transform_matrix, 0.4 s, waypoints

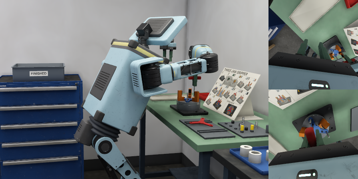R 487 36 175, 0 0 -100, -31 -95 0, 17. L 455 359 306, 0 0 -100, 49 -87 0, 38. Base. Camera -628 -1768 487, 36 92 -17, 93 -36 1
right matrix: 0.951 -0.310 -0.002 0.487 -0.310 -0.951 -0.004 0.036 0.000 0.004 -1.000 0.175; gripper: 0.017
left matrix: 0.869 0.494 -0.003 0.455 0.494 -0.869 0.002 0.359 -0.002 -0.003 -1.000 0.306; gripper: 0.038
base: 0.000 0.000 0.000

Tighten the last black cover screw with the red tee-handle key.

right matrix: 0.847 0.532 0.000 0.488 0.532 -0.847 -0.001 0.036 0.000 0.001 -1.000 0.175; gripper: 0.008
left matrix: 0.869 0.494 -0.002 0.455 0.494 -0.869 0.002 0.359 -0.001 -0.003 -1.000 0.306
